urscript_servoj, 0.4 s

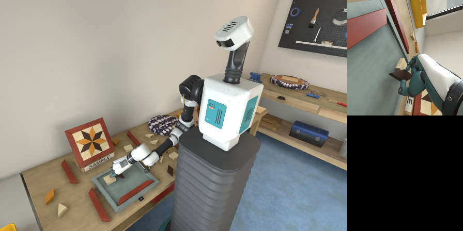R joints -23 16 100 -28 -45 15, 317 -410 50, 0 -56 -83, 100 -1 0, 19, tips 16 23 107, 17 70 108, 7 45 66, -10 42 58, -22 41 53. Torso joints 448. Base. Camera 678 330 884, -64 -60 -48, -71 71 7
servoj([-0.4017, 0.2810, 1.7500, -0.4916, -0.7797, 0.2575])
rq_move(204)
set_thumb([0.016, 0.023, 0.107])
set_index([0.017, 0.070, 0.108])
set_middle([0.007, 0.045, 0.066])
set_ring([-0.010, 0.042, 0.058])
set_little([-0.022, 0.041, 0.053])
set_torso([0.448])
set_base([0.000, 0.000, 0.0000])

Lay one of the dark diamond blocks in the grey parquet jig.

servoj([-0.4457, 0.4779, 1.8334, -0.0207, -0.7723, 0.2898])
rq_move(214)
set_thumb([0.017, 0.025, 0.106])
set_index([0.017, 0.066, 0.107])
set_ring([-0.010, 0.042, 0.059])
